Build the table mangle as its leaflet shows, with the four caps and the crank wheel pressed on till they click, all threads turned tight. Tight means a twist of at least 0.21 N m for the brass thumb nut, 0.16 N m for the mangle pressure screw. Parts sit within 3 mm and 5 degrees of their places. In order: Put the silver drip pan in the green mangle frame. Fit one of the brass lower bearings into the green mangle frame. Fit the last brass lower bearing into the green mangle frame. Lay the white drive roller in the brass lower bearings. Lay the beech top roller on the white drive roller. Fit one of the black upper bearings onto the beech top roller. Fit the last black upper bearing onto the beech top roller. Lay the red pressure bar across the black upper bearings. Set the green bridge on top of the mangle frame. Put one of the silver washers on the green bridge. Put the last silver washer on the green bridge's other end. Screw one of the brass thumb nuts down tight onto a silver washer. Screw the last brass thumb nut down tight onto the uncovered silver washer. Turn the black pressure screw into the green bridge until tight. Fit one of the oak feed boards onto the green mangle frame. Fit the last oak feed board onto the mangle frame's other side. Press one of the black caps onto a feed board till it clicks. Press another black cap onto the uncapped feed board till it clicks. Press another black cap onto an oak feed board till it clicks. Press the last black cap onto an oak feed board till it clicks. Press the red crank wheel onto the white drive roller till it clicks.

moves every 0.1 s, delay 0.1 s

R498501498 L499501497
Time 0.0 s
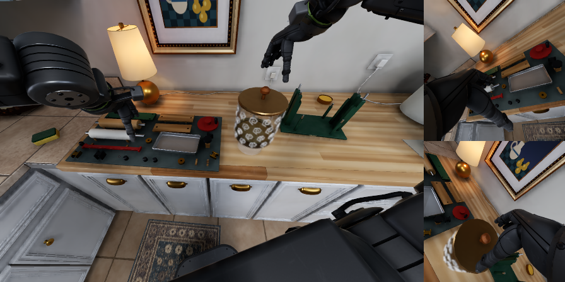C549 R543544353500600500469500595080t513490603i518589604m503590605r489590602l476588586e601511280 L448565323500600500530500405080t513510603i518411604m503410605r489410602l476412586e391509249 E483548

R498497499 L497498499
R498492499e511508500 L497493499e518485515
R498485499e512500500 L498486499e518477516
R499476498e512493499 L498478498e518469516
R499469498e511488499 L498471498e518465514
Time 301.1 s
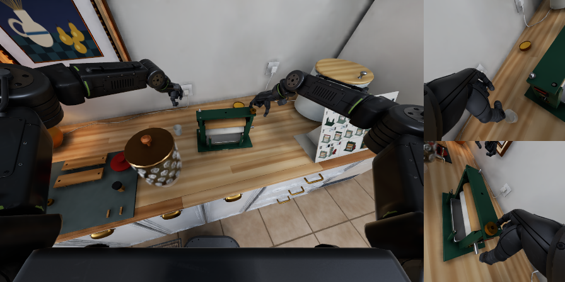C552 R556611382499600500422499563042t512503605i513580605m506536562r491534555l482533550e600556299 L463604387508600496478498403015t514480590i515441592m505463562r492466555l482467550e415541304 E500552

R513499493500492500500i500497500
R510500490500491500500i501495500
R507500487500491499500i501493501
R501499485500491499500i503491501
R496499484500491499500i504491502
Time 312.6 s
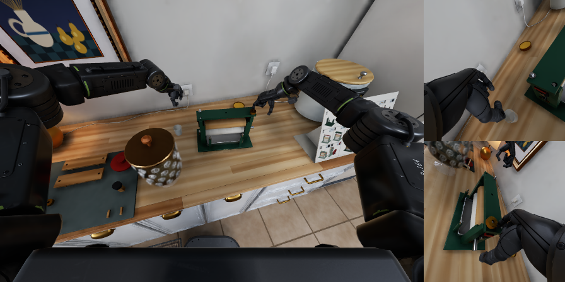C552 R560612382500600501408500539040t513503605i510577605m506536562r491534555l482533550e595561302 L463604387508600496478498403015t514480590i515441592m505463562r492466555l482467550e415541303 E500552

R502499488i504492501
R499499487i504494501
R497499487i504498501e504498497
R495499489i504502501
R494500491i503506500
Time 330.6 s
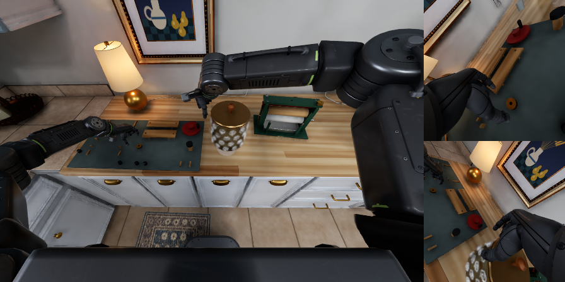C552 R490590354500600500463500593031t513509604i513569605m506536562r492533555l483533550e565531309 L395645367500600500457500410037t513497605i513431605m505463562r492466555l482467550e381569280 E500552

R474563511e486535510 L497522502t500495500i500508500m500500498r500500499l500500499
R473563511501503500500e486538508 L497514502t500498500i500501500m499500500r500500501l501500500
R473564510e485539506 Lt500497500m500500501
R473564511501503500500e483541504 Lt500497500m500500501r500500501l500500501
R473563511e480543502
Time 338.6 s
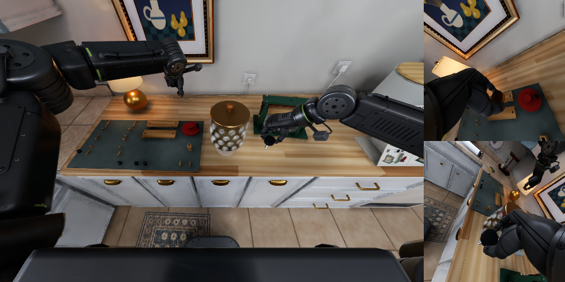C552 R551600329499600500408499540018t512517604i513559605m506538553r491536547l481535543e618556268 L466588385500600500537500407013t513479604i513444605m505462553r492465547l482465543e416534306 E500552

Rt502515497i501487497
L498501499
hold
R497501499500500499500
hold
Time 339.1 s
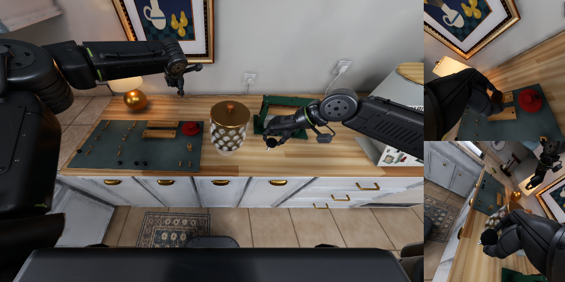C552 R552601328499600500408500539018t513518605i512559605m506538553r491536547l481535543e619556266 L466588385499600501538501407013t513479604i513444605m505462553r492465547l482465543e417534306 E500552

hold
hold
B502498498
B506491494
B513481488
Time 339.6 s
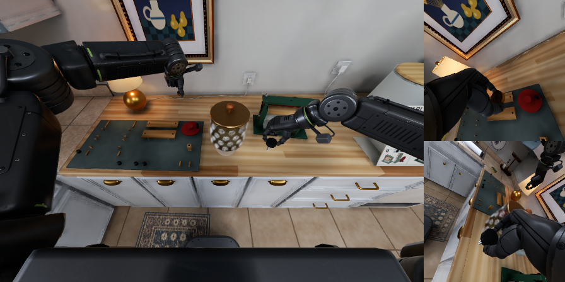C552 R552601329500600500408500539018t513518605i512559605m506538553r491536547l481535543e619556267 L466588385500600501538501407013t513479604i513444605m505462553r492465547l482465543e417534306 E500552

B520471482
B525463476
B529456471
B533451468
B535448466
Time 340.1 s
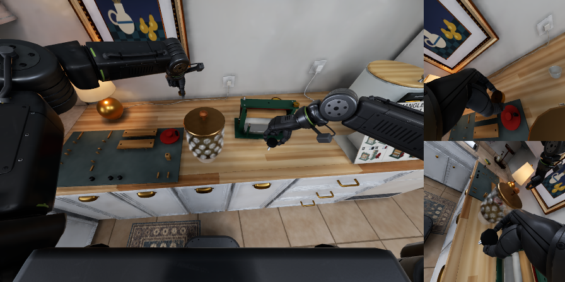C552 R553601329500600500408500539018t513518605i512559605m506538553r491536547l481535543e616556266 L467588385499600501537501407013t513479604i513444605m505462553r492465547l482465543e414534304 E500552

L496499497500500499500 B535447465
B535448466
B533452469
Rt500514497 B529457472
L512498497 B524462475
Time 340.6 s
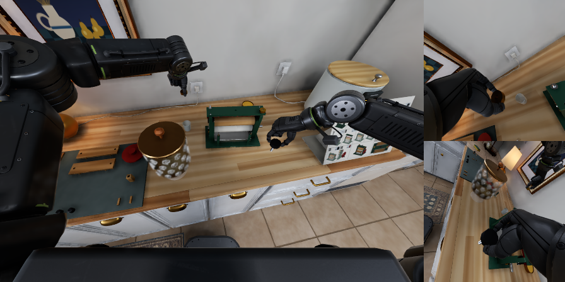C552 R558600327501600500408501539018t513518605i512559605m506538553r491536547l481535543e626555262 L472587384501600501538500407013t513479604i513444605m505462553r492465547l482465543e425532304 E500552

B519470480
R498500502 B514480487
B507491494
hold
hold
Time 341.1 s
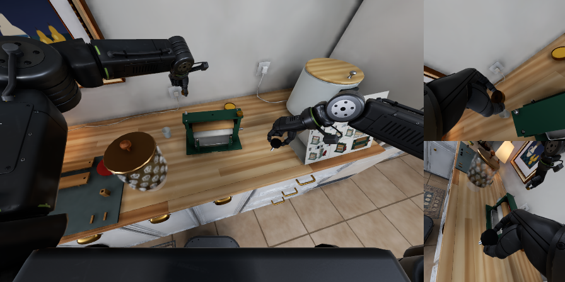C553 R557601328500600499408500539018t512518604i512559605m506538553r491536547l481535543e625555262 L471588384500600500538500407013t513479604i513444605m505462553r492465547l482465543e425532305 E500552

hold
hold
hold
hold
hold
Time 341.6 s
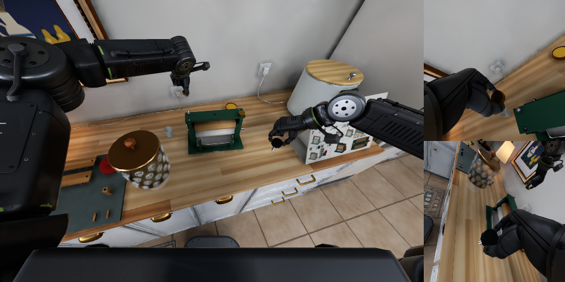C552 R559601329500600500408500539018t512518604i512559605m506538553r491536547l481535543e626555263 L473588385500600500538500407013t513479604i513444605m505462553r492465547l482465543e428533308 E500552

hold
hold
hold
hold
hold
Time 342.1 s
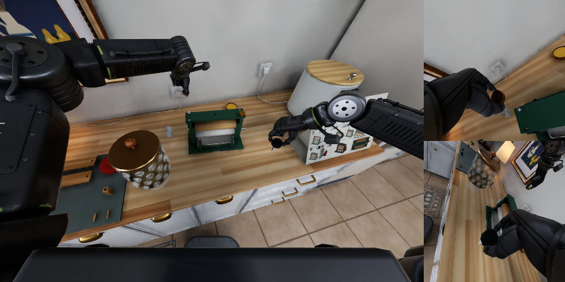C552 R559600329500600500408500539018t512518604i512559605m506538553r491536547l481535543e628555263 L473587385500600501538501407013t513479604i513444605m505462553r492465547l482465543e429533308 E500552

L500511498
L499523496
L499536495500499500500
L499542495
L500539496
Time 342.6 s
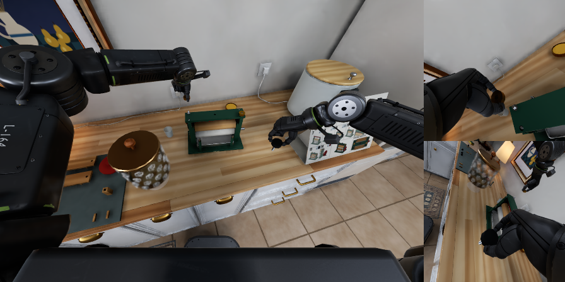C552 R559600328500600500408500539018t512518604i512559605m506538553r491536547l481535543e627555263 L473596384500600500538500408013t513479604i513444605m505462553r492465547l482465543e428536309 E500552

L500531496e505513504
L500519497e504507502
L500508497501500500500
L499502498
hold
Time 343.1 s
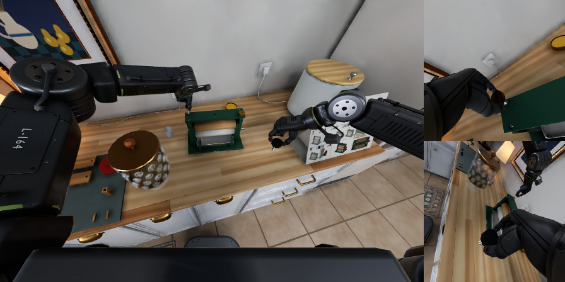C552 R559600328500600500408500539018t512518604i512559605m506538553r491536547l481535543e627555263 L474606383500600501538501408013t513479604i513444605m505462553r492465547l482465543e429541310 E500552

hold
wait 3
L498498497
L498497497
hold
hold
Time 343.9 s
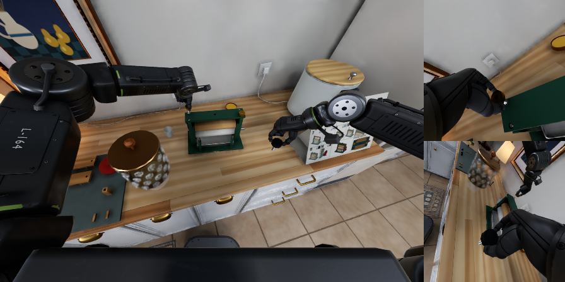C552 R559600328500600500408500539018t512518604i512559605m506538553r491536547l481535543e627555263 L473606383500600501538501408013t513479604i513444605m505462553r492465547l482465543e429541310 E500552

hold
L499500499
L499501499
L498503499
L497505499500500501500
L497505499
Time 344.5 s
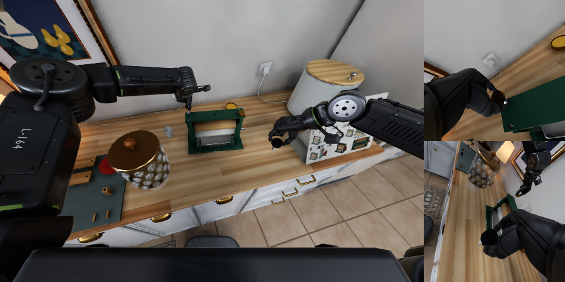C552 R559600328500600500408500539018t512518604i512559605m506538553r491536547l481535543e627555263 L473606383500600501538501408013t513479604i513444605m505462553r492465547l482465543e429541310 E500552

L497506499
L497505499
L498506498
L498505498
L499505498
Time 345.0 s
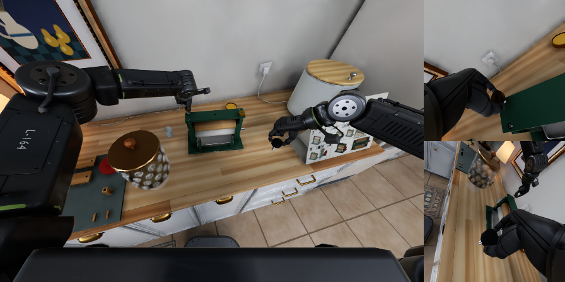C552 R559600328500600500408500539018t512518604i512559605m506538553r491536547l481535543e627555263 L473609383499600501538501408013t513479604i513444605m505462553r492465547l482465543e429542310 E500552

L499505499
L499506499
L499506499
L498506499
L498506499
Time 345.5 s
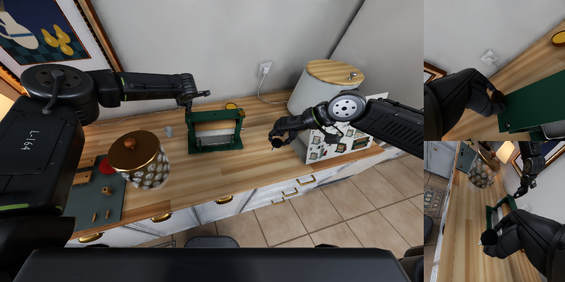C552 R559600329500600500408500539018t512518604i512559605m506538553r491536547l481535543e627555263 L473611384499600501538501408013t513480604i513444605m505462553r492465547l482465543e429544311 E500552

L499499499
hold
hold
L498500499
hold
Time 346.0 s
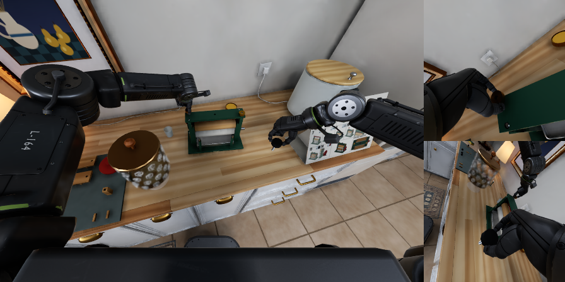C552 R559600329500600500408500539018t512518604i512559605m506538553r491536547l481535543e627555264 L473611384499600501538501408013t513480604i513444605m505462553r492465547l482465543e429544311 E500552

hold
hold
L498501499500503500500
L498501499500520500500
L499501499500539500500
L498501499500555500500e467504489
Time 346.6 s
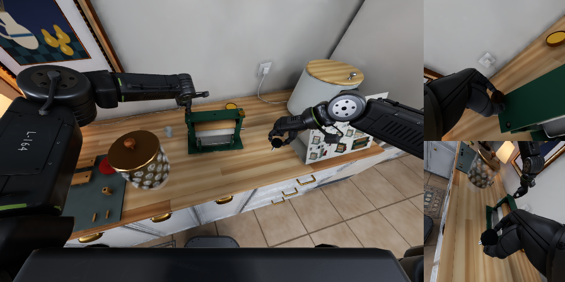C552 R559600329500600500408500539018t512518604i512559605m506538553r491536547l481535543e627555264 L472611384499600501527501404013t513480604i513444605m505462553r492465547l482465543e428544310 E500552

L498501498499563500500
L498501499500563500500
L498500499500561500500
L498500500501560499500t498488497r499499500
L498500500500562499500
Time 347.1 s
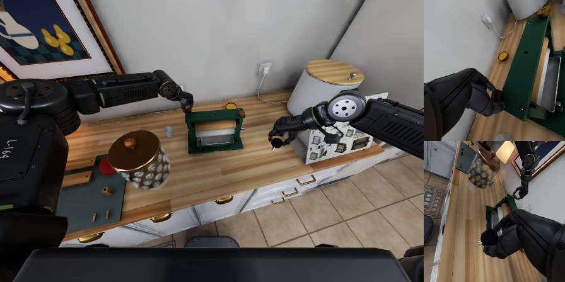C552 R559600329500600500408500539018t512518604i512559605m506538553r491536547l481535543e627555263 L473611383497600500444498417013t514478604i512443605m505462553r492465547l482465543e417548306 E500552

L498500499500555498500
L499498498500537497500
L498497499
hold
L498497498
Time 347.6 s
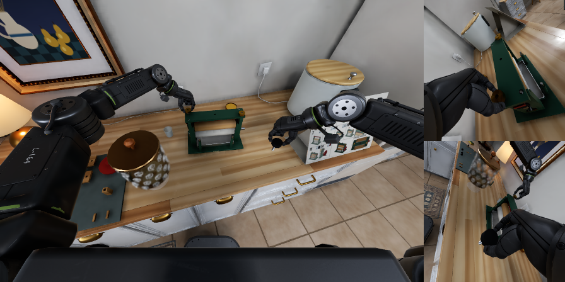C552 R559600329500600500408500539018t512518604i512559605m506538553r491536547l481535543e627555263 L473611383499600501408499461013t514478604i513443605m505462553r491464547l482465543e422559308 E500552

hold
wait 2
L497498498t498494499i501508498
L496498498t500499500i500501500
L494498497t500501500i500499500
L492498496t500502500i500499500
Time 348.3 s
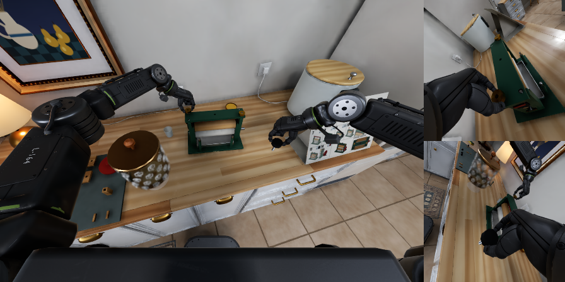C552 R559600328500600500408500539018t512518604i512559605m506538553r491536547l481535543e627555263 L472611383499600501408500462014t514478604i512441606m505462553r491464547l482465543e421559308 E500552

L491499495t500503500i500500499
L491499494t500504500i500501500
L490499494t500508500i501497499m500501503r500500501l500500501
L490499493500499500500t499513500i501493499m500500505r500500503l501502504
L491499489500497500500t499514500i501490499m500500505r501503504l500501503e487495494
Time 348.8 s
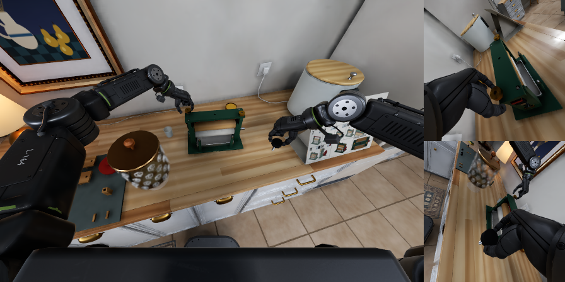C552 R559600328500600500408500539018t512518604i512559605m506538553r491536547l481535543e627555263 L469611382499600501408500462025t514485604i512429605m505463555r491464548l481465543e418559307 E500552

L493499485500495500500i501493500m500500505r500502505l501501505e483493492
L493499482500493500500m500501504r500500503
L493500482500492500500m500501503r500500503l501501503
Rt500514496 L490500485500492500500i501505501m500500502
L488500489500492499500i500508501r500500502l500500501
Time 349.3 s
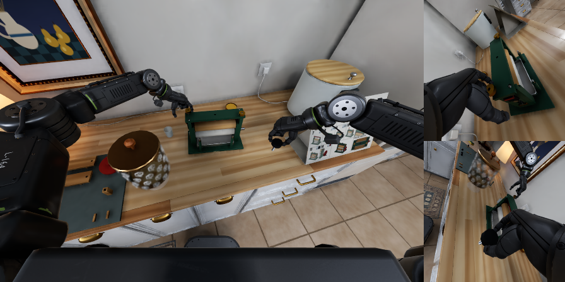C552 R559600328500600500408500539018t512518604i512559605m506538553r491536547l481535543e627555263 L467611377499600501411499454044t513497604i513415604m505464561r492466554l482467549e411557303 E500552

L485499495500492499500i499510501m500500501r500500502l500500501
L484500501500491499500i498512501r500500501
L486500506500491500500i497511501
L488500511500490500500i494511501
L494501515500490500500i493506500
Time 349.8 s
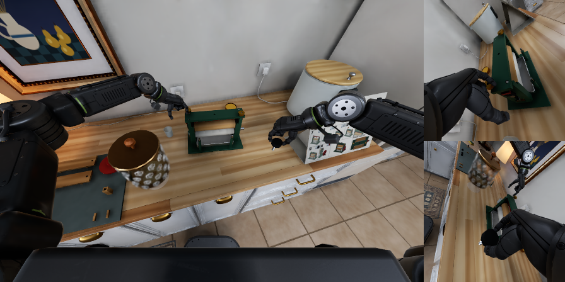C552 R559600329500600500408500539018t511518604i512559605m506538553r491536547l481535543e627556265 L462611376499600501417500444038t513497604i517428606m505463562r492466555l482467550e406556301 E500552

L501501514500490500500i496500500
L508499510500491500500i500496500
L513498505501491500500i501494500
L515498500501492500500
L517498496501492500500i502493499e508491506
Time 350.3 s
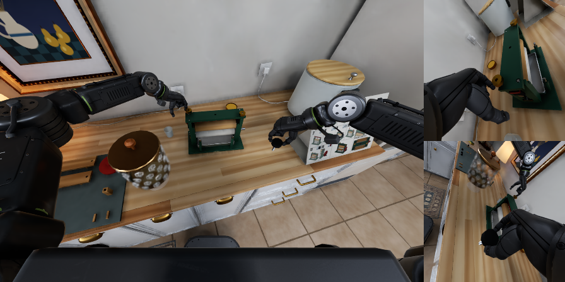C552 R559600328500600500408500539018t511518604i512559605m506538553r491536547l481535543e628555263 L464611380499600501425500433037t513497604i511430606m505463562r492466555l482467550e409555302 E500552

L518499492500492500500i502493499e506488503
L517499488500492500500i503495499
L512498483500492500500i504499500
L506498481500493500500i503502501
L499499481500492500500i502504501
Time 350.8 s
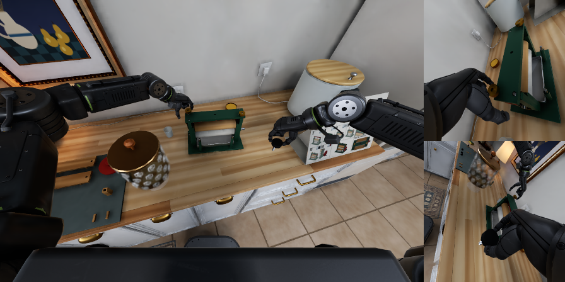C552 R559601328500600500408500539018t511518604i512559605m506538553r491536547l481535543e627555263 L470611377499600501434500425043t513497604i513419604m505463562r492466555l482467550e410550302 E500552

Rt502514497 L494500484500492500500i501505501
L490500488500492500500i500508501
L488500491500492500500i499509502
L486500496500492500500i497510501
L484500501500491500500i496509501
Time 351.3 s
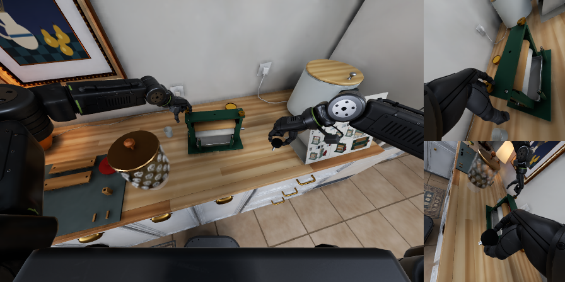C552 R559601329500600500408500539018t512518604i512559605m506538553r491536547l481535543e627555263 L468611372499600501443501418042t513497604i518421605m505463562r492466555l482467550e406547300 E500552

L485501507500490500500i494508500
L489501512500490500500
L497501513500491500500i497498500e511497507
L504500512500492500500i499495500
L510498509500492500500i500493499
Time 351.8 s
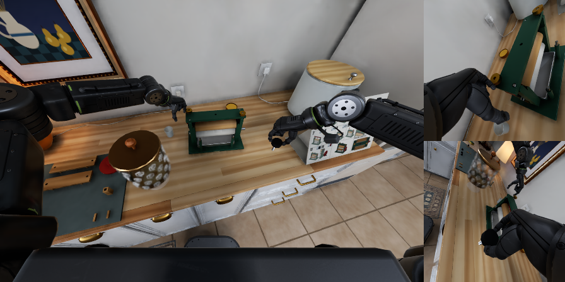C552 R559600329500600500408500539018t512518604i512559605m506538553r491536547l481535543e628555263 L465611376499600501454500411037t513497604i512430606m505463562r492466555l482467550e407546300 E500552

L514498506501492500500i501494499
L516499503501492501500i501492499
L518499499500492500500i502493499
L518499493500492500500i503496500
L516499488500492500500i503500500
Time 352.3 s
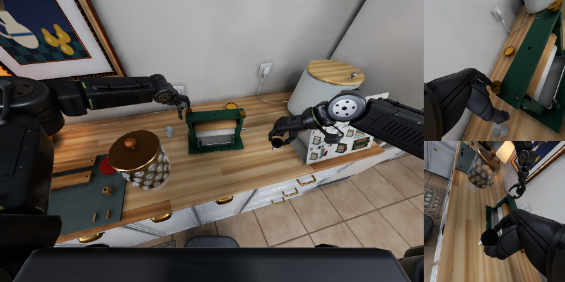C552 R559600328500600500408500539018t512518604i512559605m506538553r491536547l481535543e628555263 L470611378499600501465500406042t513497604i511420604m505463562r492466555l482467550e412545303 E500552

L511499485501492500500i502503501
L506499483501492500500i501504501
L500499484500492500500i501507501
L495499486500492500500i500507501e497497498
L490500489500491500500i499509501e496495497
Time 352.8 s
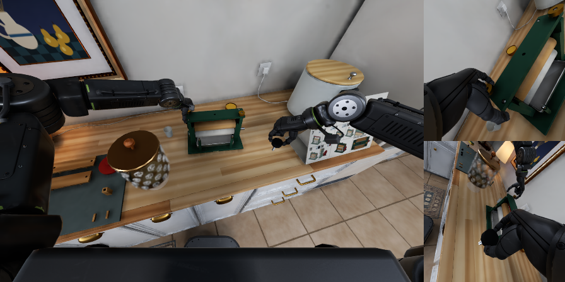C552 R559600328500600500408500539018t512518604i512559605m506538553r491536547l481535543e627555263 L474611373499600501477501403043t513497604i515419605m505463562r492466555l482467550e412544304 E500552

L487500492500491500500i498509501
L484500497500491500500i497509501
L483500502500490500500i495507500
L485501508500490500500i495501500
L491501512500491500500i497497500
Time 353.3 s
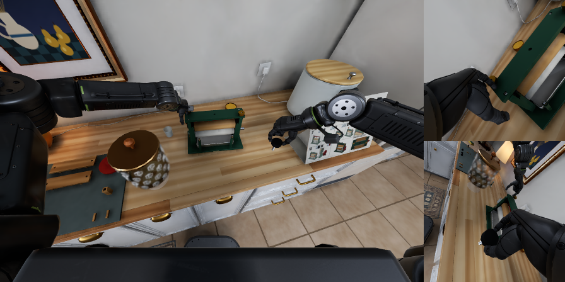C552 R559600329500600500408500539018t512518604i512559605m506538553r491536547l481535543e627555264 L469611372499600502489501401036t513497604i515432606m505463562r492466555l482467550e410543303 E500552

L499500513500491500500i497495500
L505499512500492500500i498493499
L510499511500492500500i499491499
L514499509500492500500i501490499
L517499505500492500500i501492499
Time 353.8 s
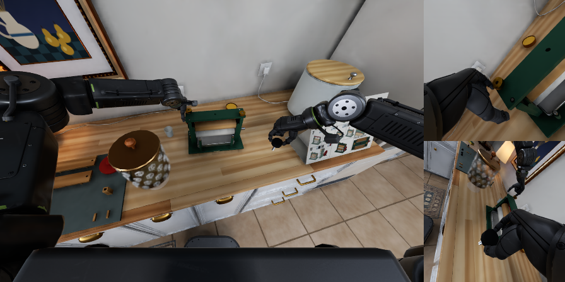C552 R559600329500600500408500539018t512518604i512559605m506538553r491536547l481535543e627555264 L470611377499600501502501400039t513497604i510427605m505463562r492466555l482467550e415544305 E500552

Rt503514497i502487497 L518499500501492500500i502495500
L517499495501492500500i503499500
L514499491501492500500i502502500
L510499487500492500500i502504501
L505499485500492500500i501506501
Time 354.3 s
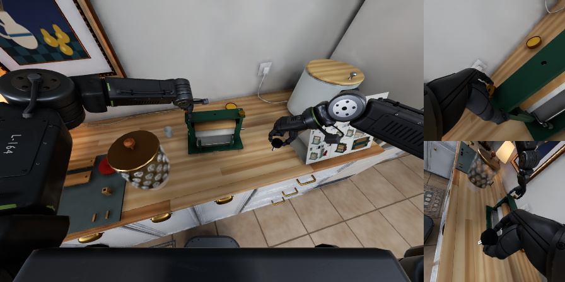C552 R559600328500600500408500539018t513518604i513559605m506538553r491536547l481535543e627555263 L477611376499600501514501401043t513497604i513418604m505463562r492466555l482467550e421545308 E500552

L500499485500492500500i500508501e504495501
L495500485500492500500i499511501
L490500488500491500500i497511501
L485500492500491500500i495511501
L482500498500490500500i494508500
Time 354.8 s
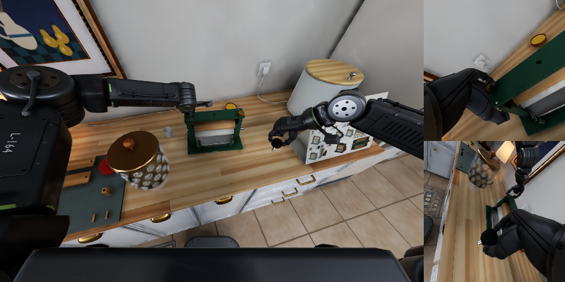C552 R559601328500600500408500539018t513518604i513559605m506538553r491536547l481535543e626555263 L477611371499600501524502403039t513497604i517426605m505463562r492466555l482467550e421543308 E500552

Rt500514497 L483500504500490500500i496501500
L488501509499491500500i497497500
L494500511499492500500i499496500
L498500509i499492500
L499500505500497500500i500490500
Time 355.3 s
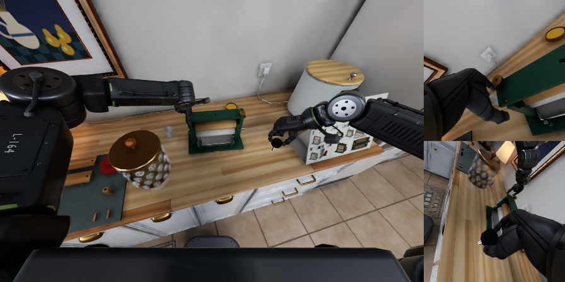C552 R559600329500600500408500539018t513518604i513559605m506538553r491536547l481535543e628555264 L473612374499600501537501407035t513497604i511433605m505464562r492466555l482467550e423544309 E500552

Li501490500
Li502492499
Li503494499
hold
hold
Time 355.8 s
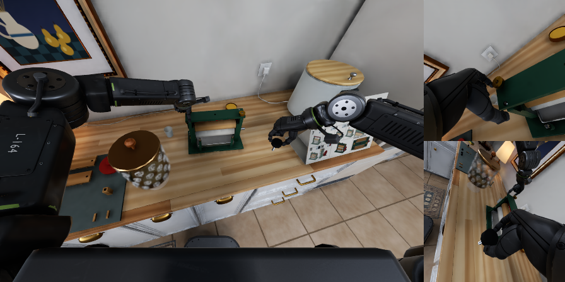C552 R559600329500600500408500539018t513518604i513559605m506538553r491536547l481535543e627555263 L472612375499600501539501408041t513497604i512423605m505464562r492466555l482467550e424544309 E500552

Li502498500
Li502499500
Li502500500
Li502501500
L501499501
L502498503i502501501
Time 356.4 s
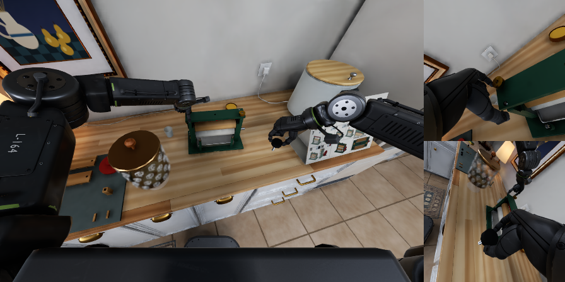C552 R559600329500600500408500539018t513518604i513559605m506538553r491536547l481535543e627555263 L472612375499600500539501408041t513497604i512422605m505464562r492466555l482467550e424544309 E500552

L503498505i502501501
L504498506i502502501
L505499505
L506499504
L507499503i502503500
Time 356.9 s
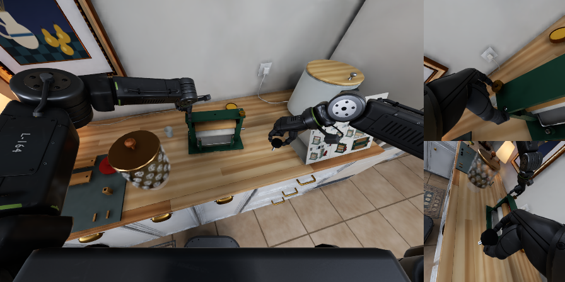C552 R559600329500600500408500539018t513518604i513559605m506538553r491536547l481535543e627555263 L473612377499600500539501408041t513497604i513422605m505464562r492466555l482467550e426545309 E500552

L507499502
L508499500i502504500
L508499499i501505500
L508499498i501506501
L508499497i501507501
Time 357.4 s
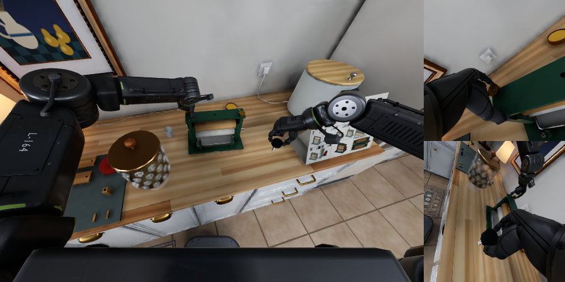C552 R559600328500600500408500539018t513518604i513559605m506538553r491536547l481535543e627555263 L476612378499600500539501408042t513497604i513421605m505464562r492466555l482467550e428545310 E500552

L508499495i501508501
L507499493i500509501
L506499491
L504499491i499510501
L502499490i499511501
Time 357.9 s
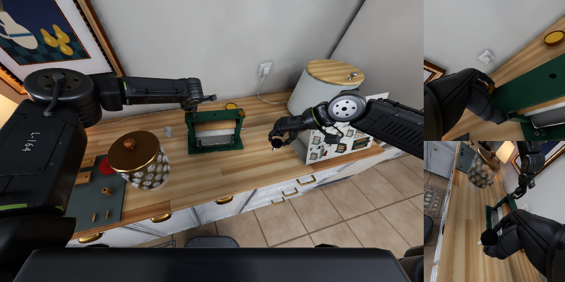C552 R559601328500600500408500539018t513518604i513559605m506538553r491536547l481535543e627555262 L479612377499600501538501408042t513497604i515421605m505464562r492466555l482467550e429545310 E500552

L500499489i498511500
L498499489i498511500e499495499
L496499490i498508500
L494499491i497504500
L493500492i497500500
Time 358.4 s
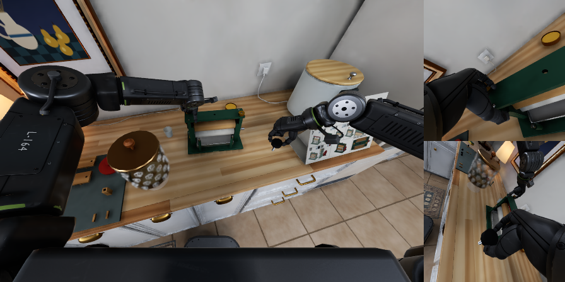C552 R559600328500600500408500539018t513518604i513559605m506538553r491536547l481535543e627555263 L479612374499600501538501407036t513497604i515432606m505464562r492466555l482467550e428544310 E500552

L492500493i497497500e498495499
L492500495i497495500e499494499
L492500496i498493499e499494499
L492500497i499492499e498496499
L491500498i499491499e498496499
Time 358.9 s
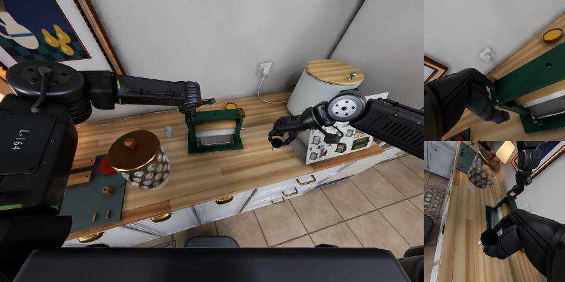C552 R559600329500600500408500539018t513518604i513559605m506538553r491536547l481535543e627555264 L477612372499600501538501408036t513497604i512432606m505464562r492466555l482467550e427542310 E500552

L490500501i499490499
L490500502i499489499
L491499504i500488499
L492500505i500486499
L494500507i501486499
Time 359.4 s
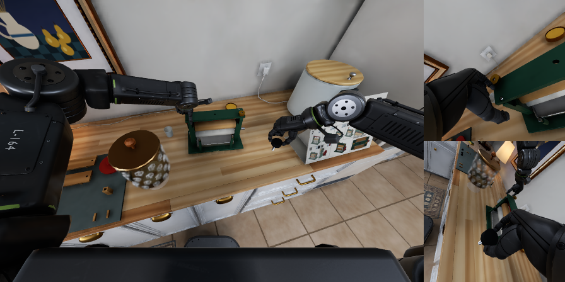C552 R559600329500600500408500539018t513518604i513559605m506538553r491536547l481535543e627555264 L474612372499600501538501408037t513497604i511430605m505464562r492466555l482467550e425541309 E500552

L496500508i502486498
L498499508i503489498
L500499507i503494499
L501499506i503498500
L501499505i500506501
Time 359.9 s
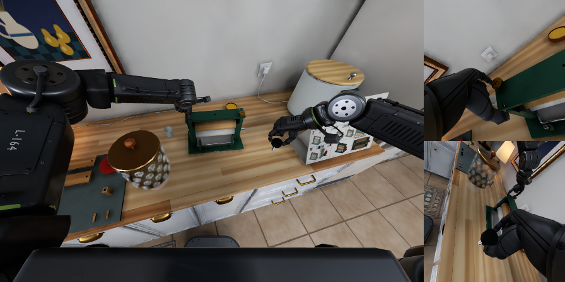C552 R559600329500600500408500539018t513518604i513559605m506538553r491536547l481535543e627555263 L473612375499600500539501408045t513497604i513415604m505464562r492466555l482467550e425541309 E500552

L502499504i499508501
L503499504i499508501
L505499503i500507501
L506499503i501507501
L507499501
